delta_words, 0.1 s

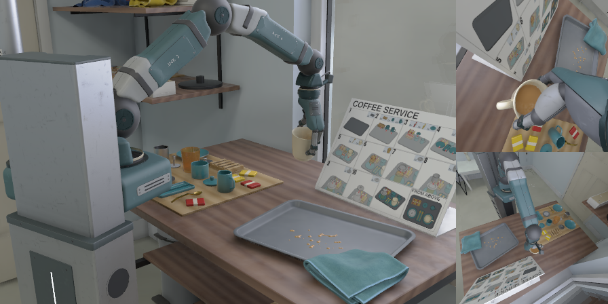R 226 430 1528, -22 80 55, 25 60 -76, 85, tips 16 -2 124, 21 99 126, 4 96 126. Base. Camera 586, -1 29 96, 100 2 0

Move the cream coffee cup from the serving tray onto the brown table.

R left 5 away 14 tipnear 1 cw 10 tipleft 1 close 16t502539498i499488502m500489500
